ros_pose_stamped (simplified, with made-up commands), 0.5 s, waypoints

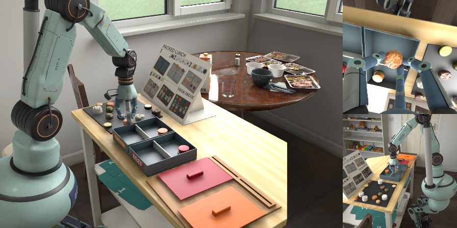R 263 222 103, -2 -11 -99, -4 99 -11, 30, tips 0 -43 147, 11 7 148, -10 7 147. Base. Camera 196 -1033 752, 18 88 -45, 98 -20 0
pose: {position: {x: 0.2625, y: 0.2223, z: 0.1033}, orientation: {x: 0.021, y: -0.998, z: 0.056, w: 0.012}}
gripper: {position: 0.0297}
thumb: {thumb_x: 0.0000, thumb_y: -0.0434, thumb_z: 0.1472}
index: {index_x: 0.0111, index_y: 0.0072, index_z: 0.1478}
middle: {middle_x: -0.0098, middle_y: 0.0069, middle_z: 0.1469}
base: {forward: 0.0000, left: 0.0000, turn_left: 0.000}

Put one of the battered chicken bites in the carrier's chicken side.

pose: {position: {x: 0.2645, y: 0.1664, z: 0.0791}, orientation: {x: -0.069, y: -0.993, z: 0.090, w: 0.010}}
gripper: {position: 0.0150}
thumb: {thumb_x: 0.0000, thumb_y: -0.0354, thumb_z: 0.1461}
index: {index_x: 0.0042, index_y: 0.0022, index_z: 0.1441}
middle: {middle_x: -0.0037, middle_y: 0.0019, middle_z: 0.1432}
base: {forward: -0.0001, left: 0.0000, turn_left: 0.000}
